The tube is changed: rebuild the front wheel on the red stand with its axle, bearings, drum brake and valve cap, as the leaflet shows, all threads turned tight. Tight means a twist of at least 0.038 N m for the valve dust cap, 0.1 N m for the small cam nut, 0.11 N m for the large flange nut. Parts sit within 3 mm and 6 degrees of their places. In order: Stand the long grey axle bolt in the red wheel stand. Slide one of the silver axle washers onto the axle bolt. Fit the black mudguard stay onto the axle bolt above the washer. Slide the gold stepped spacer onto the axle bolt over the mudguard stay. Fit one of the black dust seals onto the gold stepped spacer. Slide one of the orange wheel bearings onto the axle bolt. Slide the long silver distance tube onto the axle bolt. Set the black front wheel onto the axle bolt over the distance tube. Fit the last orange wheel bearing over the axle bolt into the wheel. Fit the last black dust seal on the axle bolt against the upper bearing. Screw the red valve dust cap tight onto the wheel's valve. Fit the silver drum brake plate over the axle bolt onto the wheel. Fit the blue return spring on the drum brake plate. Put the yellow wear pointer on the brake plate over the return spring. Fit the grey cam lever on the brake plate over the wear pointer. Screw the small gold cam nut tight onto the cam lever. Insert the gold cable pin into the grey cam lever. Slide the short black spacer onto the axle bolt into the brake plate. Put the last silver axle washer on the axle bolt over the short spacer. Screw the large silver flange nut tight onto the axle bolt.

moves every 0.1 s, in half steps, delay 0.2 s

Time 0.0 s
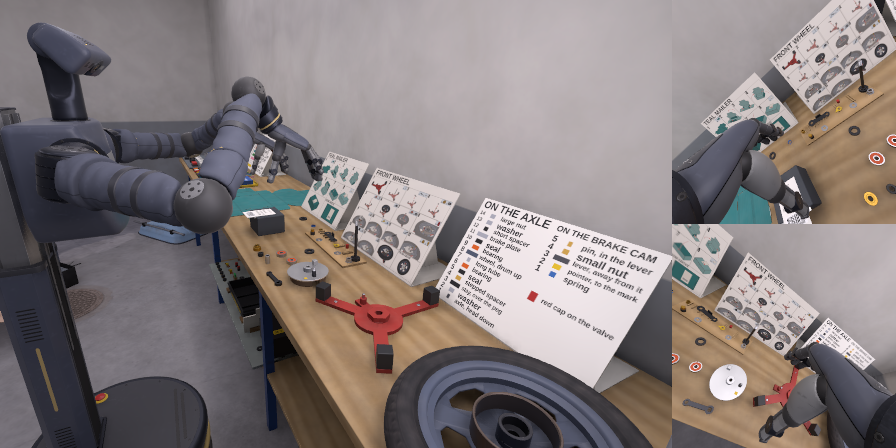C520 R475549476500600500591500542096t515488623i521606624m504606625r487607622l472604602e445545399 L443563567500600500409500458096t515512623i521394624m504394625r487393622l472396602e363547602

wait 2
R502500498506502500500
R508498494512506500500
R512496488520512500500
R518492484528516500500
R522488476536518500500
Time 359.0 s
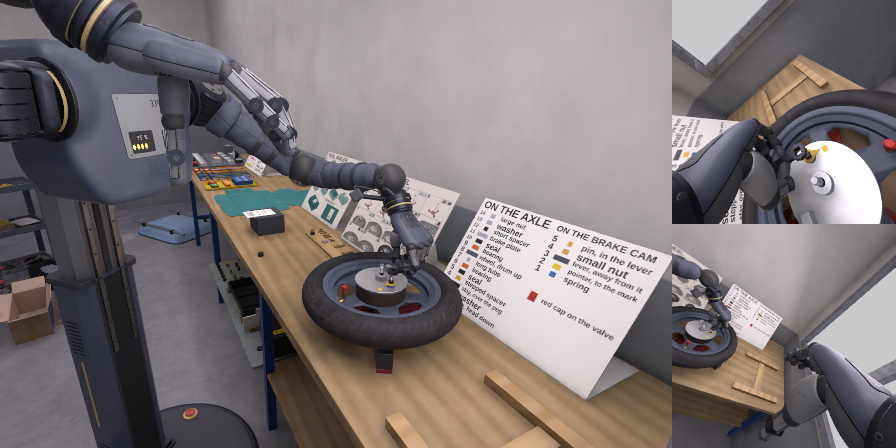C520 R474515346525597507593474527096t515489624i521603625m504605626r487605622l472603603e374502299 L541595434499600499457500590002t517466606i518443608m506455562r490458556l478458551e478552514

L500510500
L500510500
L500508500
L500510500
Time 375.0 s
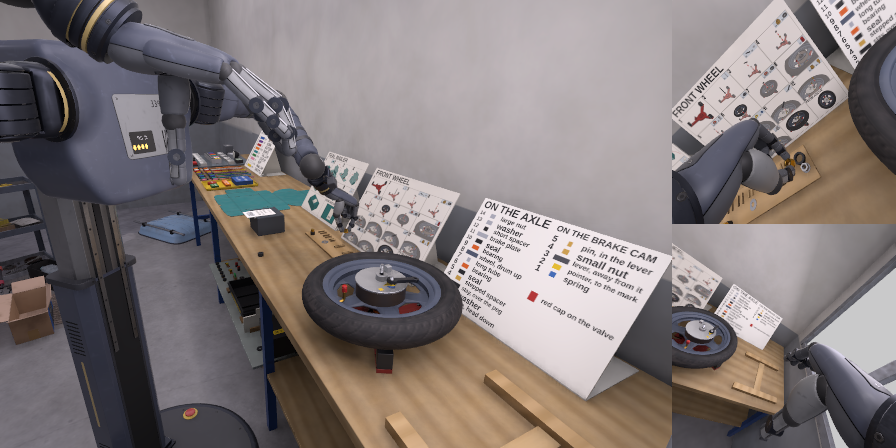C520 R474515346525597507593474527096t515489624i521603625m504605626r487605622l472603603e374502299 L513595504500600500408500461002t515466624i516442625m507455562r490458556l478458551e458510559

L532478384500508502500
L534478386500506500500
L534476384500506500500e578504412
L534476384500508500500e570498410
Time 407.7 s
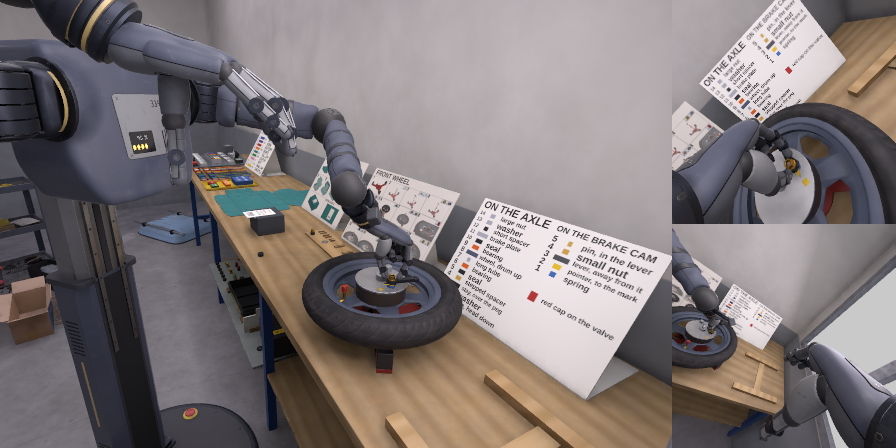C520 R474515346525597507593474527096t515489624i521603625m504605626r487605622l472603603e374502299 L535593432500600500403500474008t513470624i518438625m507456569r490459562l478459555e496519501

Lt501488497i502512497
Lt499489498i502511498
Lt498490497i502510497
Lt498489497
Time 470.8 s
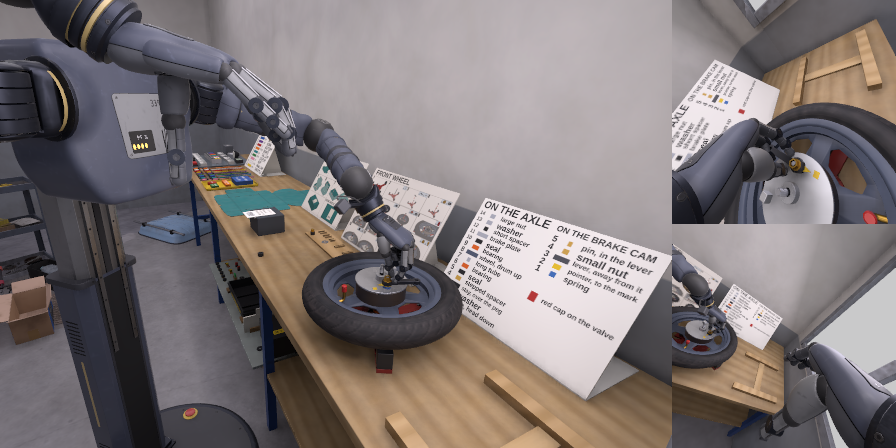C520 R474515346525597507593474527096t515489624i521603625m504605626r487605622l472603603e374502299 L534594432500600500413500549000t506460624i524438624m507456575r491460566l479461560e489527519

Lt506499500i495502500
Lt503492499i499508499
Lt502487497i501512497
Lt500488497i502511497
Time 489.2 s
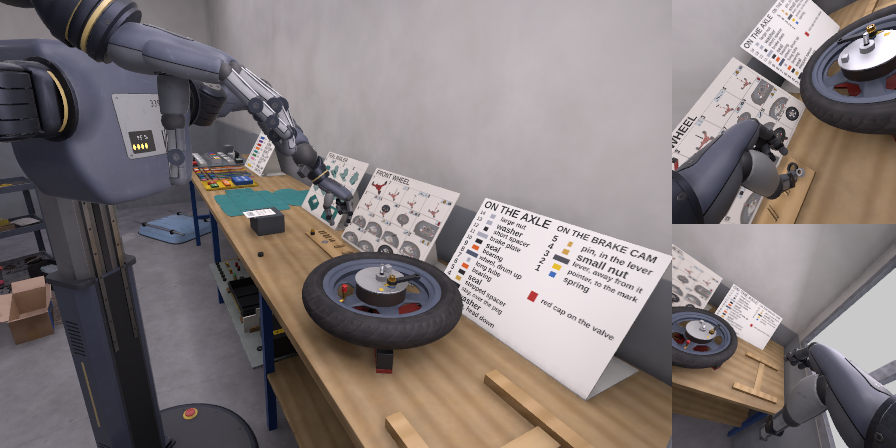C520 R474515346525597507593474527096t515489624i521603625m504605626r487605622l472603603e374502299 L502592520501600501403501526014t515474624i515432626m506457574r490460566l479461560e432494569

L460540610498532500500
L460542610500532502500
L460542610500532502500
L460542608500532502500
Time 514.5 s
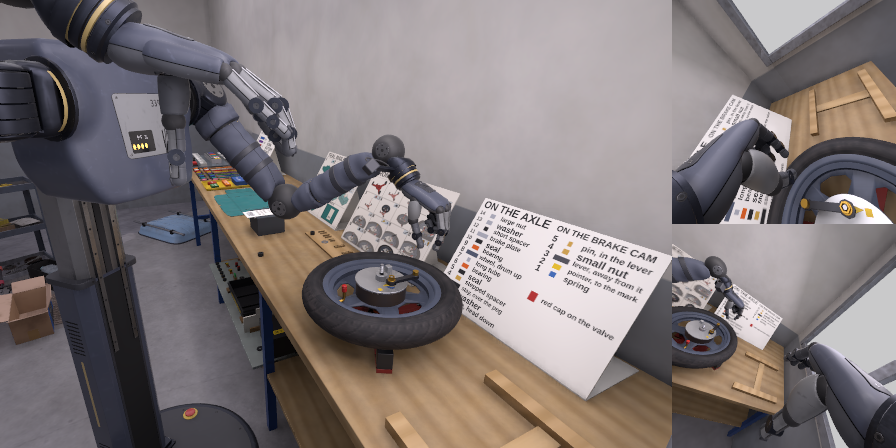C520 R474515346525597507593474527096t515489624i521603625m504605626r487605622l472603603e374502299 L552571423509598482426518565009t515471625i515437626m506457574r490460566l478461559e471565481

L490426386456528480500e518482492
L486416388452526480500e520480490
L484410394450522482500e522476490
L484404404446516486500e522474490
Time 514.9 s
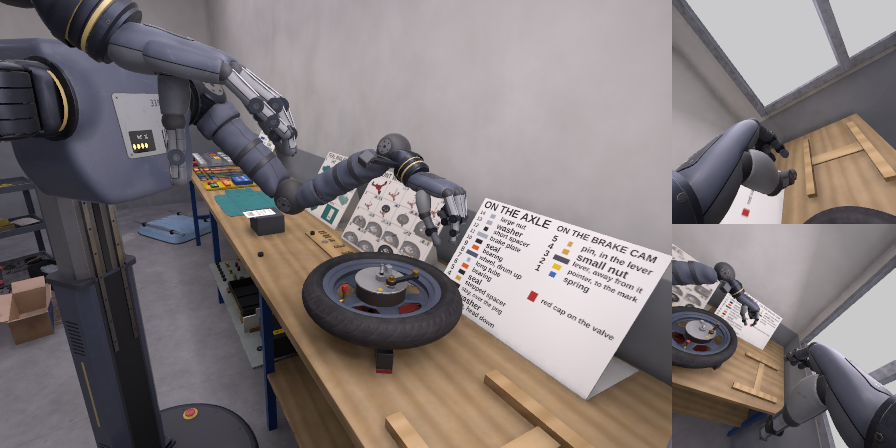C520 R474515346525597507593474527096t515489624i521603625m504605626r487605622l472603603e374502299 L551556398516587453446548570009t515471625i515436626m506457574r490460566l478461559e475561479

L488404418446510492500e522474488
L498406432446504496500e522472488
L510414446448496500500e522470488
L522424462452490506500e520470490
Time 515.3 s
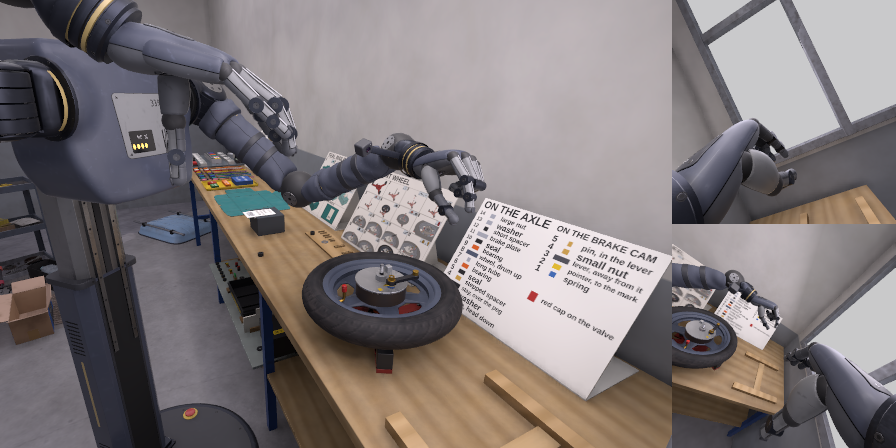C520 R474515346525597507593474527096t515489624i521603625m504605626r487605622l472603603e374502299 L548534377516561422459576551009t515471625i515436626m506457574r490460566l478461559e480554476

L534438476456484512500e518470490
L546452488462476516500e518472490
L554468498470472520500e516472490
L558484506476470522500e514472490
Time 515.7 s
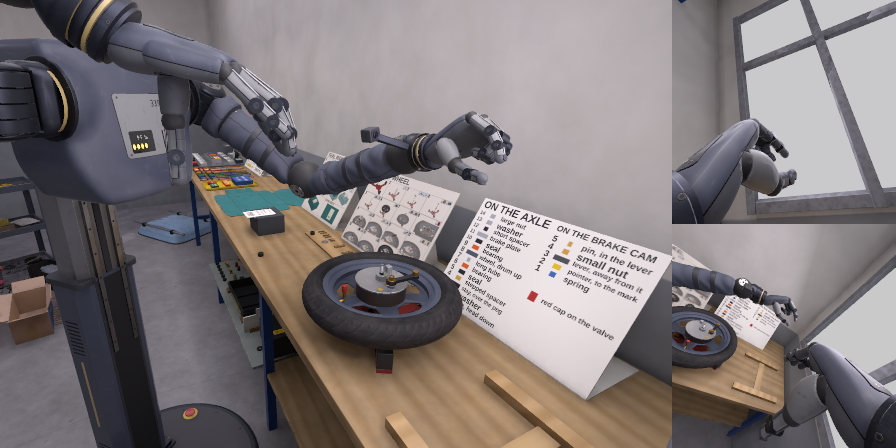C520 R474515346525597507593474527096t515489624i521603625m504605626r487605622l472603603e374502299 L556516368524530408449585514009t515471625i515436626m506457574r490460566l478461559e485548474

L560498514482468522500e516472492
L560512518488466522500e514474494
L558518522492468522500e512474494
L552522526496470522500
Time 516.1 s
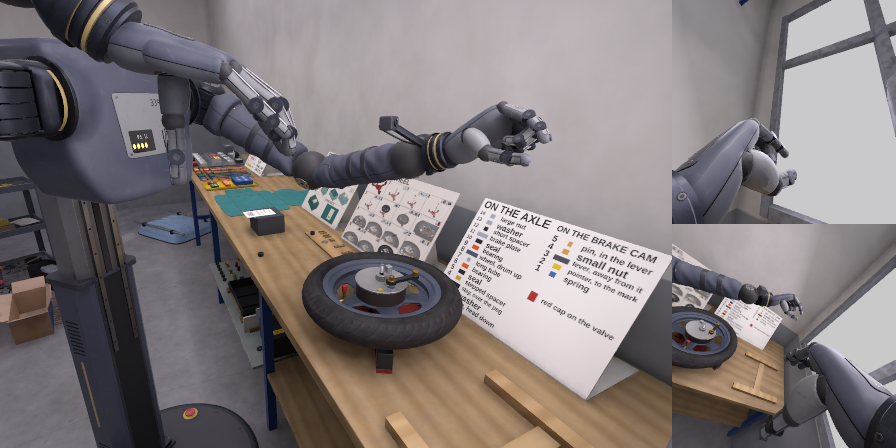C520 R474515346525597507593474527096t515489624i521603625m504605626r487605622l472603603e374502299 L568515370539522411436577491009t515471625i515436626m506457574r490460566l478461559e488542472

L544524526498472520500
L534524524500476518500e508484496
L526520520502482514500e508484500
L520516516502486510500e506486500
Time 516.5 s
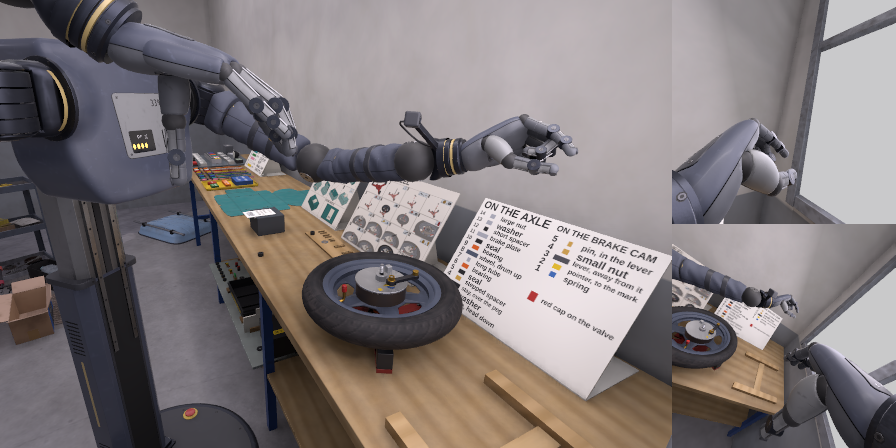C520 R474515346525597507593474527096t515489624i521603625m504605626r487605622l472603603e374502299 L580520376554527420429565474009t515471625i515436626m506457574r490460566l478461559e490538471

L512512510502492508500
L506504506500496504500
hold
hold
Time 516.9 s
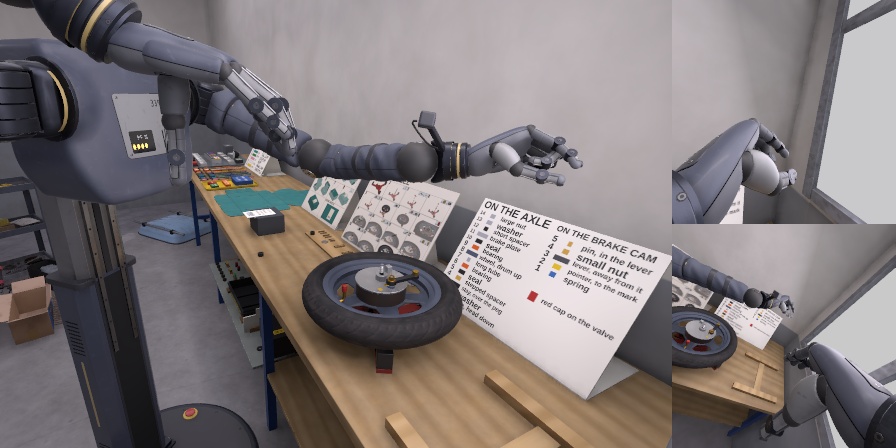C520 R474515346525597507593474527096t515489624i521603625m504605626r487605622l472603603e374502299 L584523379558532425427560469009t515471625i515436626m506457574r490460566l478461559e490536471

hold
L500500500
L504508502502496504500
L510520508502490510500
L514534516502482518500e502490494
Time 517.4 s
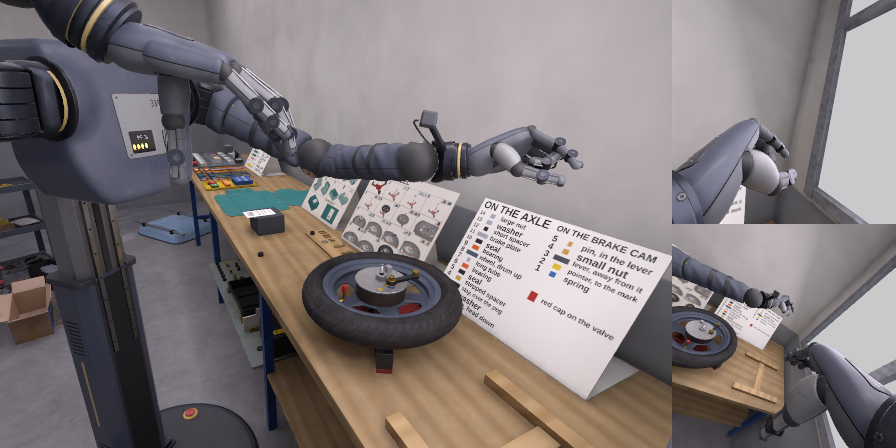C520 R474515346525597507593474527096t515489624i521603625m504605626r487605622l472603603e374502299 L584525380559533427426559467009t515471625i515436626m506457574r490460566l478461559e490536471

L518552524504476526500e504486492
L520566532508472532500e504482488
L514580540514468538500e504482484
L506588550518464544500e504478484
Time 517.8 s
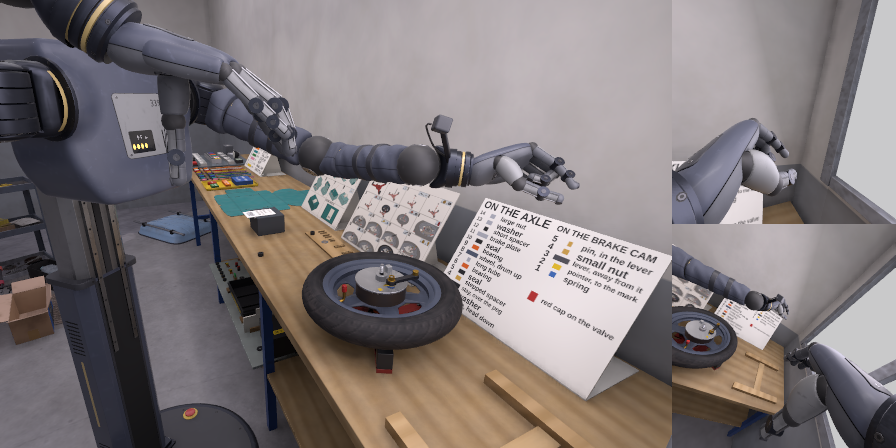C520 R474515346525597507593474527096t515489624i521603625m504605626r487605622l472603603e374502299 L588536385563546438423547457009t515471625i515436626m506457574r490460566l478461559e491533469

L492596558522462550500e506474482
L478596564526462554500e504472480
L462592568528462556500e502472480
L448580568528466556500e504474480
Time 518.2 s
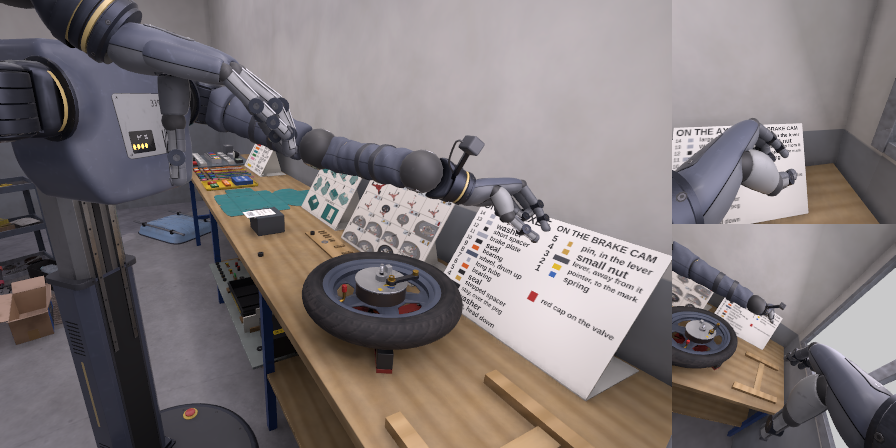C520 R474515346525597507593474527096t515489624i521603625m504605626r487605622l472603603e374502299 L586557399555575464424527441009t515471625i515436626m506457574r490460566l478461559e492528465

L440564564528470554500e500476484
L436548558526474552500e500478480
L438534548522478546500e500480482
L446522538518482538500e498486484
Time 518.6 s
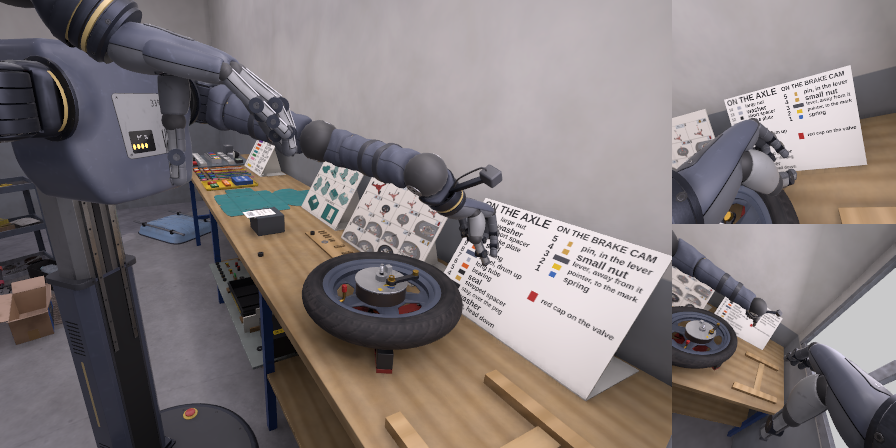C520 R474515346525597507593474527096t515489624i521603625m504605626r487605622l472603603e374502299 L571574415521598494433510426009t515471625i515436626m506457574r490460566l478461559e492524462

L460512528514488528500e498488488
L474506516508492518500e498490492
L486502506504496510500
L496500502
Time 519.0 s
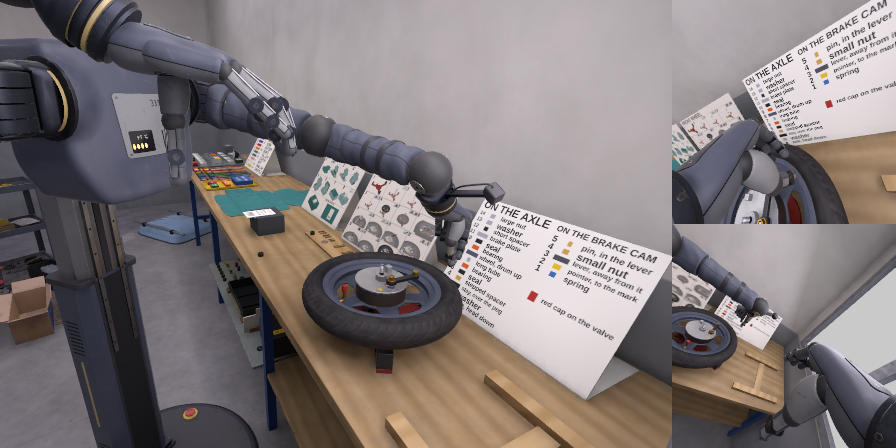C520 R474515346525597507593474527096t515489624i521603625m504605626r487605622l472603603e374502299 L563577420504600503438505421009t515471625i515436626m506457574r490460566l478461559e492521460

hold
hold
L498500500
L480508508
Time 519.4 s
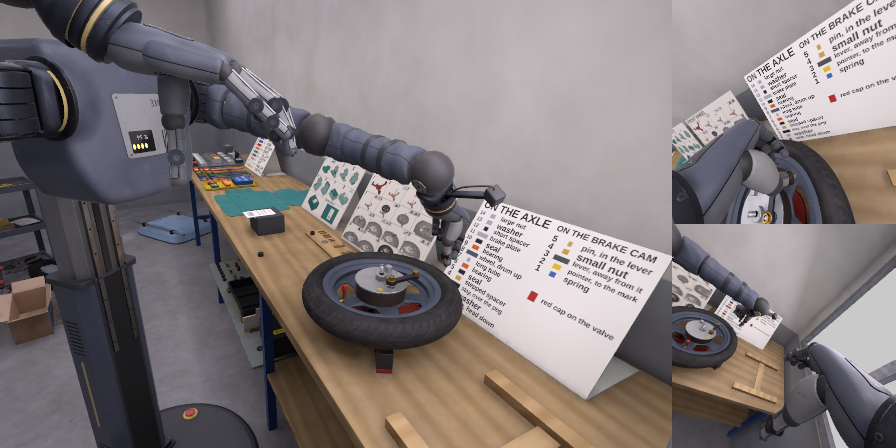C520 R474515346525597507593474527096t515489624i521603625m504605626r487605622l472603603e374502299 L562577421503600504439504421009t515471625i515436626m506457574r490460566l478461559e492521460

L460518516
L436530526
L418538534
L412540536e500538580
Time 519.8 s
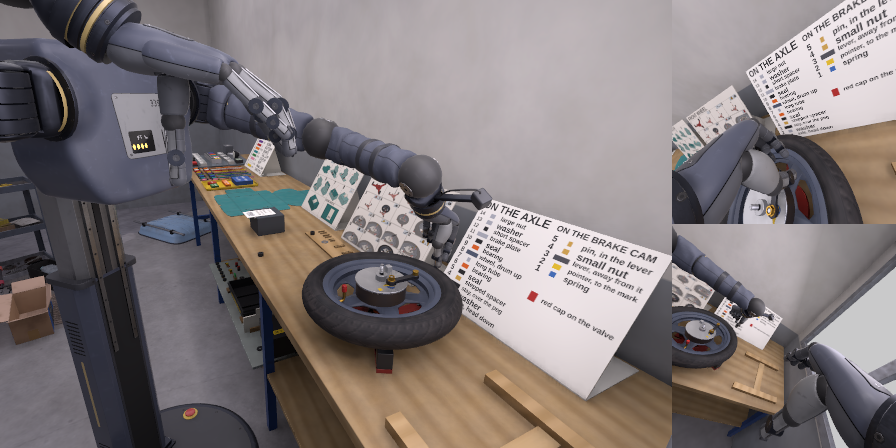C520 R474515346525597507593474527096t515489624i521603625m504605626r487605622l472603603e374502299 L554580423503600504439505421009t515471625i515436626m506457574r490460566l478461559e494526470

L418536532498502500500e498530566
L436528524
L458520516500500502500
L478510508
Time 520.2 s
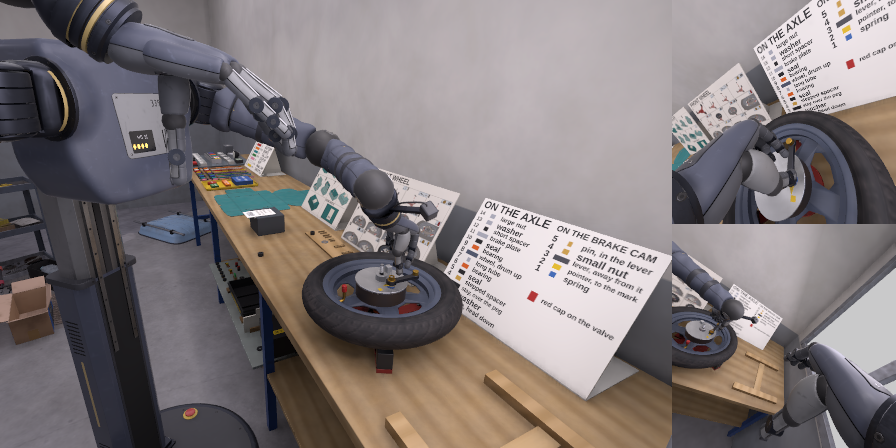C520 R474515346525597507593474527096t515489624i521603625m504605626r487605622l472603603e374502299 L537588430504600503438505422009t515471625i515436626m506457574r490460566l478461559e493533485

hold
hold
hold
hold
L500502500500498502500
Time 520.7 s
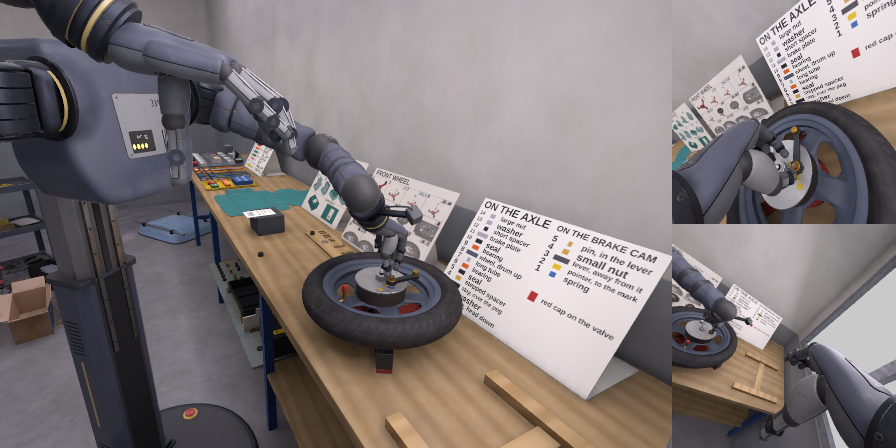C520 R474515346525597507593474527096t515489624i521603625m504605626r487605622l472603603e374502299 L534589431503600503438504422009t515471625i515436626m506457574r490460566l478461559e493534486

L500510500
L500518500
L500518500
L500512500
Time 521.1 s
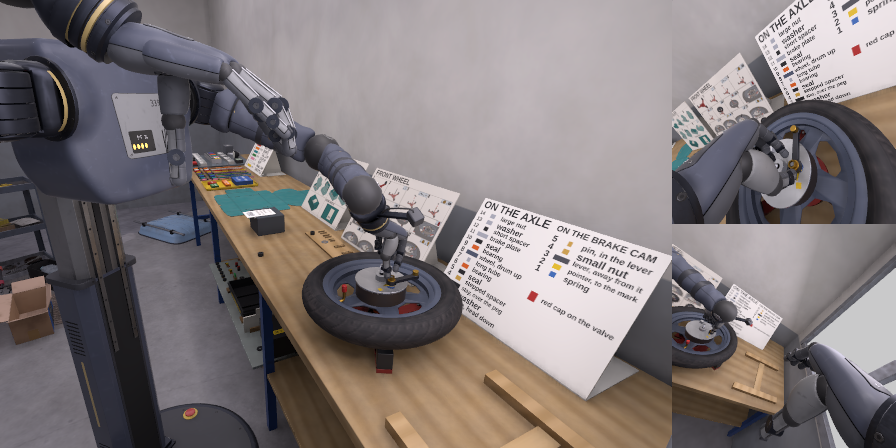C520 R474515346525597507593474527096t515489624i521603625m504605626r487605622l472603603e374502299 L534592431502600503439504421009t515471625i515436626m506457574r490460566l478461559e493535486

L500508500
L498506500t500494500i501505500
Li501506500
Lt500494500i501506500
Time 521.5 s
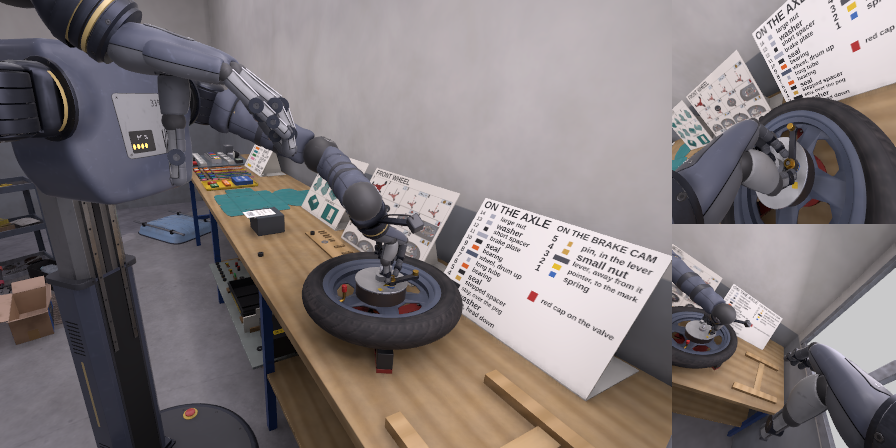C520 R474515346525597507593474527096t515489624i521603625m504605626r487605622l472603603e374502299 L534593431502600503439504421008t515470625i515437626m506457574r490460566l478461559e492536485

Lt500499500i500507500
Lt500497499i500503499
Lt501484494i502514494m500500499r500500499l501500499
Lt503472488i505525487m500500497r500500497l501500497
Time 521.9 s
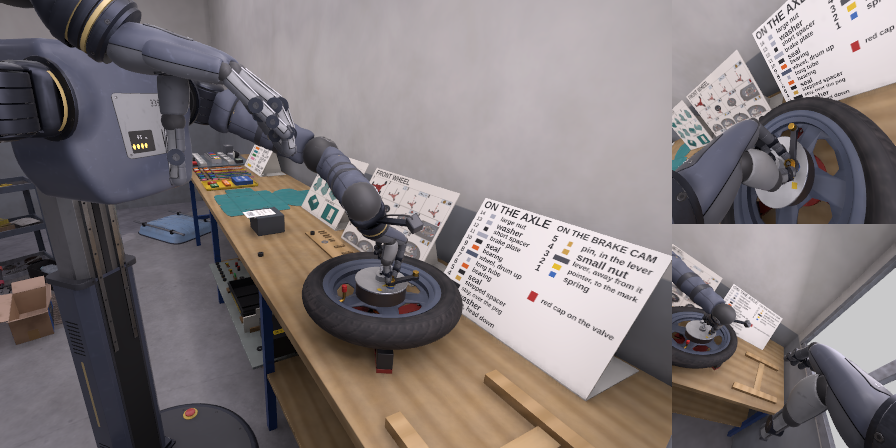C520 R474515346525597507593474527096t515489624i521603625m504605626r487605622l472603603e374502299 L534593431502600503439504421003t515467625i516442627m506457574r490460566l478461559e492536485

Lt505465483i507532482
L500502500500502500500t505467484m500500497r500500497l501500497
L500500500500514500500m500500497r500500497
L500500502500526500500i506531483m500500497l500500498
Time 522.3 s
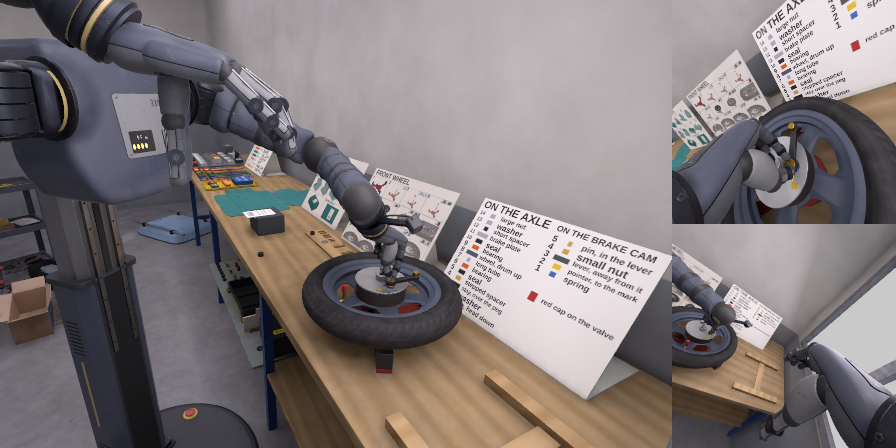C520 R474515346525597507593474527096t515489624i521603625m504605626r487605622l472603603e374502299 L534593431502600503437504422000t515464624i516443625m507456570r490460562l479461556e492536485

L502500502500530500500t504467484m500500497r500500497l500500498
L502500500500530500500
L502500500500530500500m500500497r500499497l500499498e504486528
L502500500500532500500
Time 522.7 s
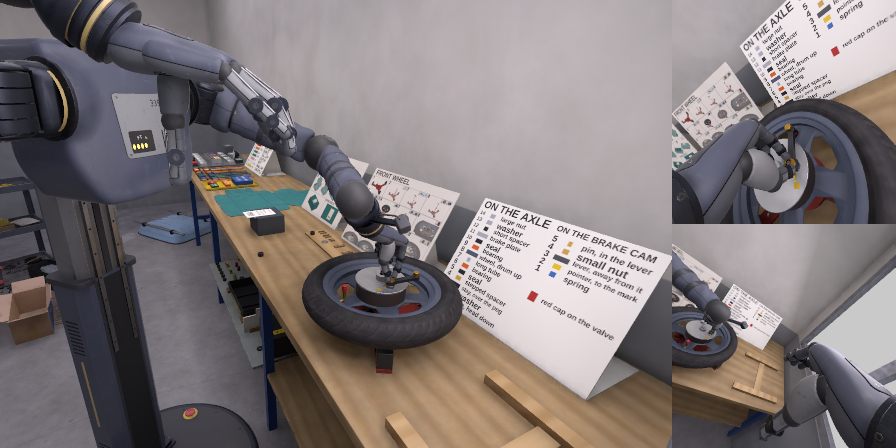C520 R474515346525597507593474527096t515489624i521603625m504605626r487605622l472603603e374502299 L534593431503600503423504436000t517464624i516443625m507456567r490460559l479460554e492535491

L502500500500532500500t501467484m500500497r500499498l500499498
L502500502500528500500
L502500500500518500500
L502500500t498467484m500499499r500499499l500499499
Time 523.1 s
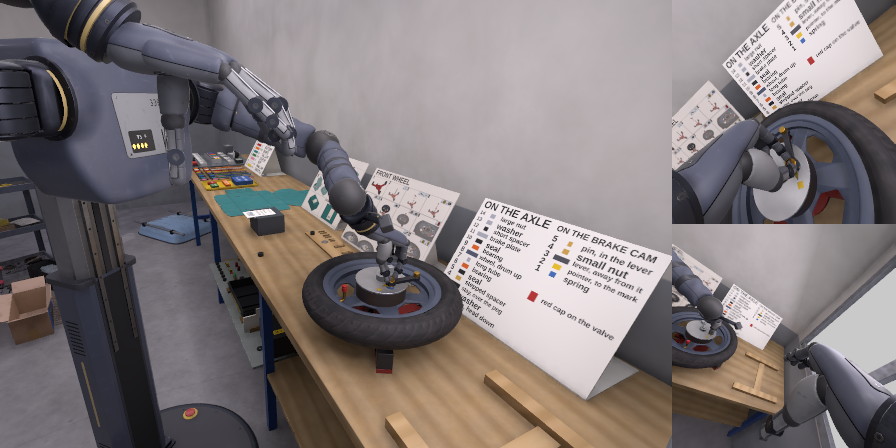C520 R474515346525597507593474528096t515489624i521603625m504605626r487605622l472603603e374502299 L534593431503600503411504455000t519464624i516443625m507456564r490459557l478459552e493533497

hold
hold
Lr499498499
hold
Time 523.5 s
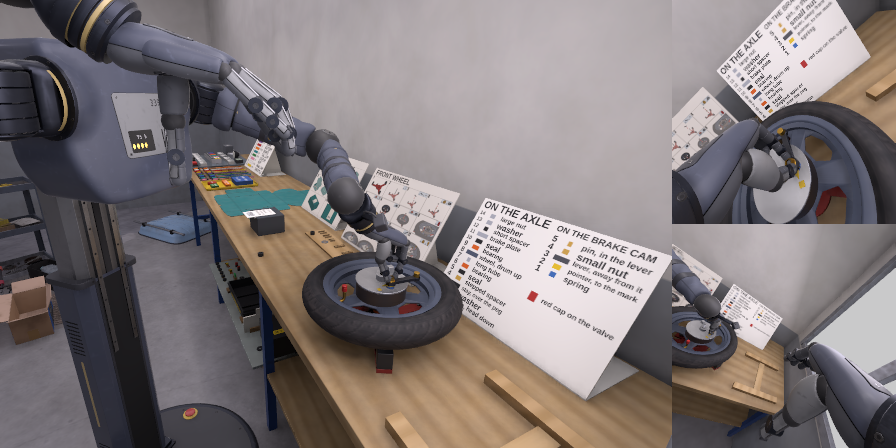C520 R474515346525597507593474527096t515489624i521603625m504605626r487605622l472603603e374502299 L534593431503600503409504458000t519464624i516443625m507455563r490458556l478458551e493533498

hold
hold
L502500500500502500500
L502500500498510500500t497468484i506532482
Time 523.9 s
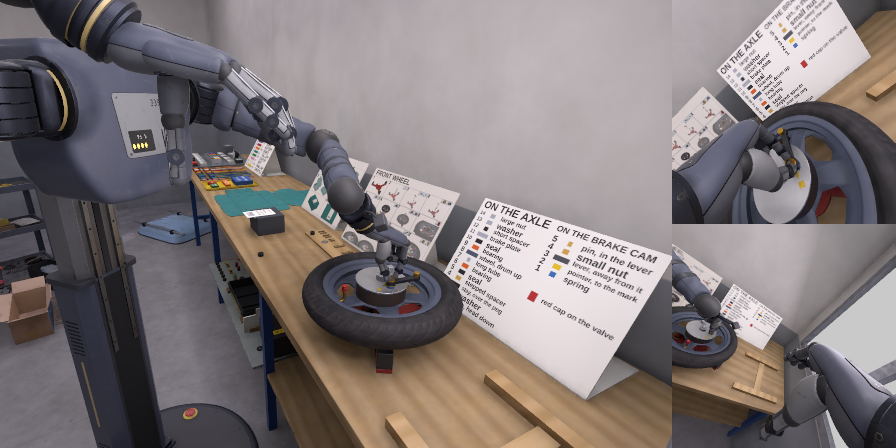C520 R474515346525597507593474527096t515489624i521603625m504605626r487605622l472603603e374502299 L534593431503600502409504458000t518464624i516443625m507455563r490457556l478458551e493533498

L502500500500520500500
L502500500500526500500
L502500500500524500500
L502500502500516500500
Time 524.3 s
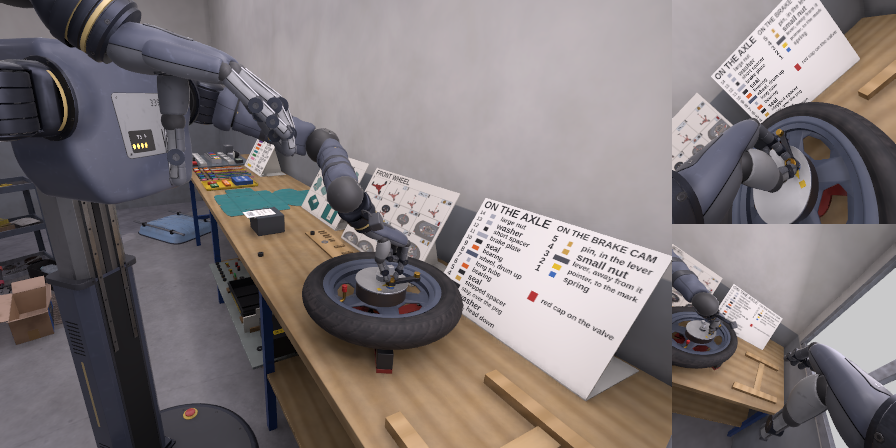C520 R474515346525597507593474527096t515489624i521603625m504605626r487605622l472603603e374502299 L534593431504600502405504469000t518465624i516443625m507455563r490457556l478458551e493532501

hold
hold
hold
L502500500
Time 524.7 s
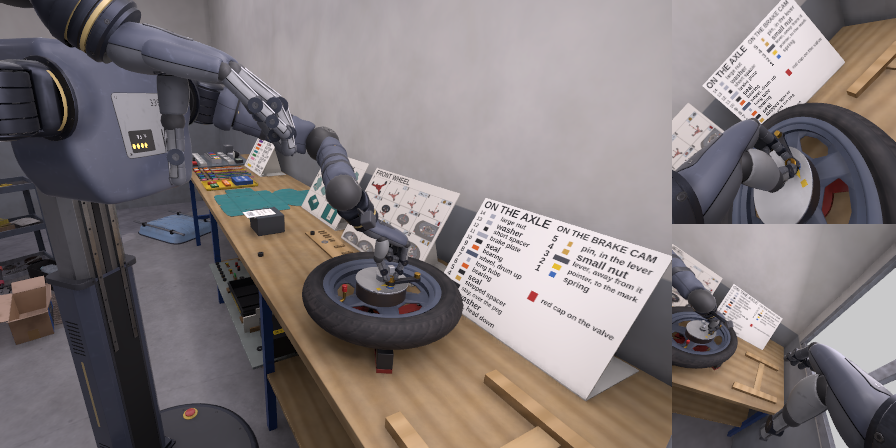C520 R474515346525597507593474527096t515489624i521603625m504605626r487605622l472603603e374502299 L534593431504600502403504476000t518465624i516443625m507455563r490457556l478458551e493532503

Lt496468484
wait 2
L502500500500508498500
L502500500500516498500
L504500502500518500500t495468484e502486518
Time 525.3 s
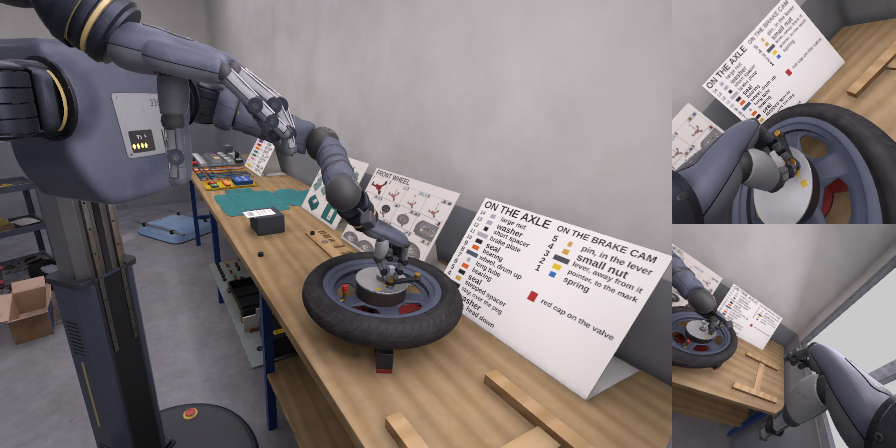C520 R474515346525597507593474527096t515489624i521603625m504605626r487605622l472603603e374502299 L534593431504600502403504476000t518465624i516443625m507455563r490457556l478458551e492531504

L504500502500518500500
L504500502500512500500
hold
hold
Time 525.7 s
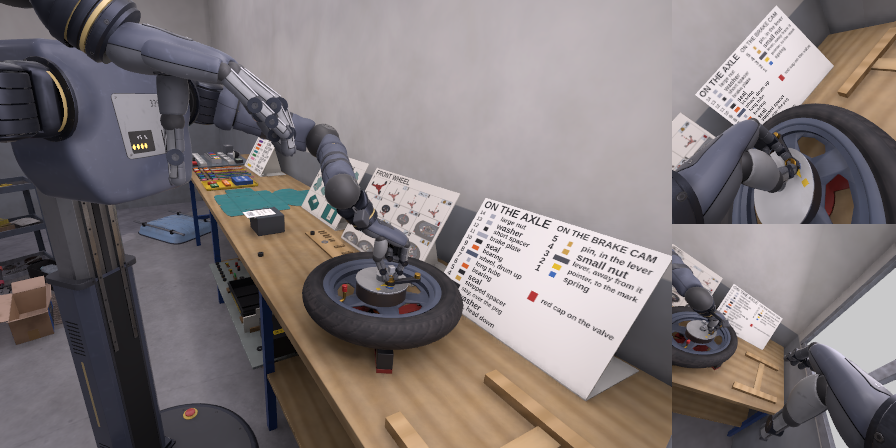C520 R474515346525597507593474527096t515489624i521603625m504605626r487605622l472603603e374502299 L533593431504600501401504488001t518465624i516443625m507455563r490457556l478458551e493530506

hold
Lt494467484
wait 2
L504500502500486500500
L504500502500470500500
L506502500500464500500
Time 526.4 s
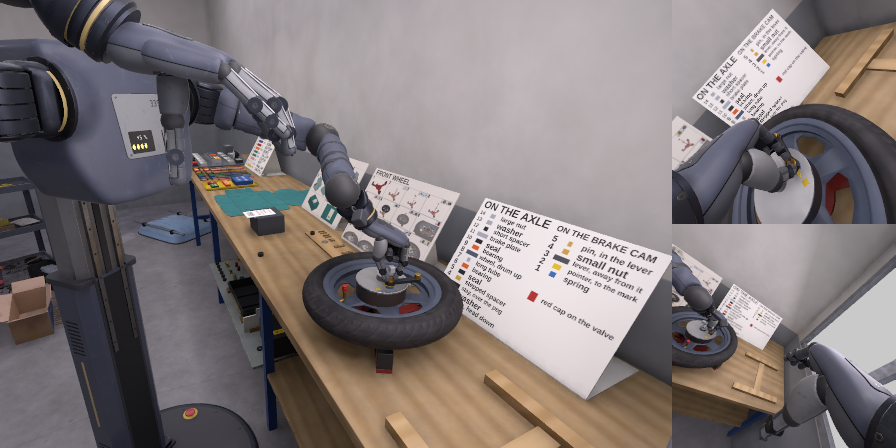C520 R474515346525597507593474527096t515489624i521603625m504605626r487605622l472603603e374502299 L534593431504600501401504488001t518465624i516443625m507455563r490457556l478458551e493530506

L506502500500464500500t494468484i506533481
L504500502500462500500
L504500504502464500500
L504502504502478500500
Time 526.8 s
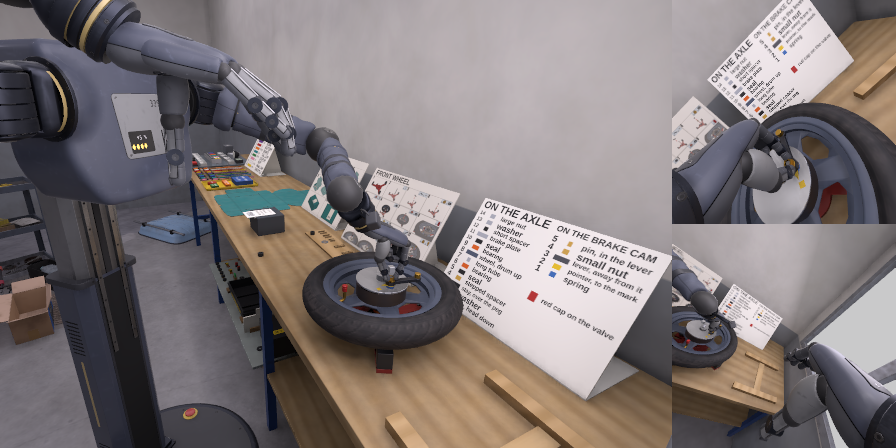C520 R474515346525597507593474527096t515489624i521603625m504605626r487605622l472603603e374502299 L534593431503600501409504458000t513465624i517443625m507455563r490457556l478458551e493533498

Lt501468485i505532482
hold
hold
hold
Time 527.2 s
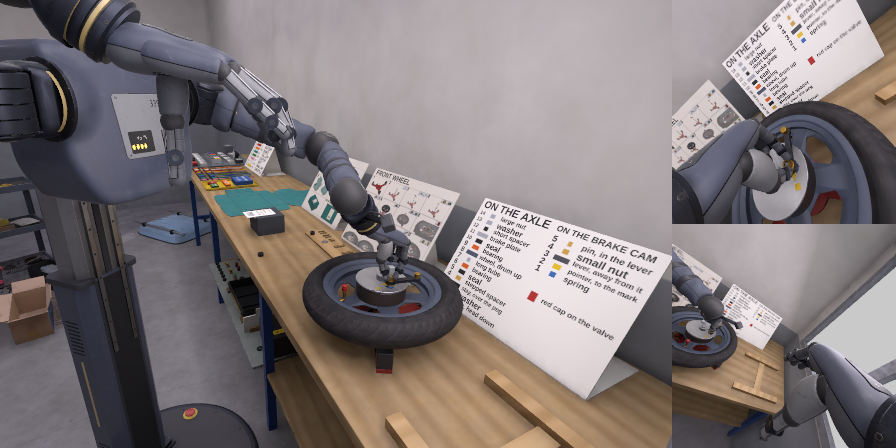C520 R474515346525597507593474527096t515489624i521603625m504605626r487605622l472603603e374502299 L534593431503600502414504450000t511465624i517444625m507455563r490457556l478458551e493534495

Lt502474490i504525488m500500499
Lt502478492i503520491
Lt501482494i502517493
L502502504500500500500t501484495i503514494
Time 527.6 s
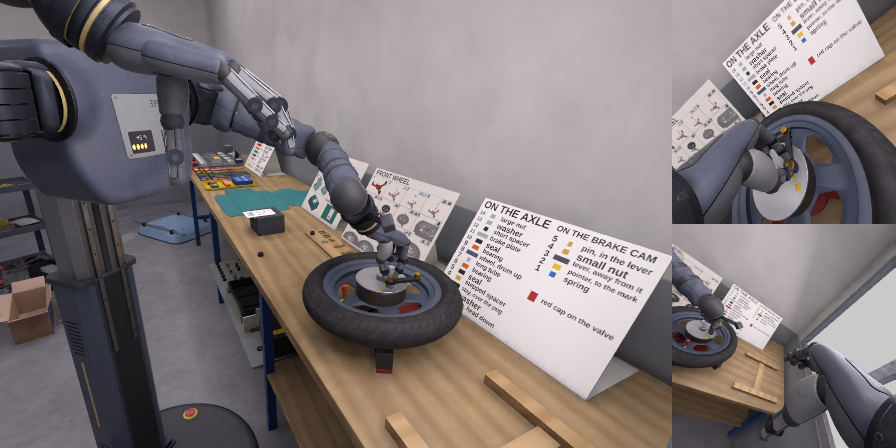C520 R474515346525597507593474527096t515489624i521603625m504605626r487605622l472603603e374502299 L534593431503600502414504450001t511466624i516444625m507455562r490457556l478458551e493534495

L504502504500492500500t502490498i502507498m500499499
L504502504500486500500m500499500
Lt501489497e502496492
hold
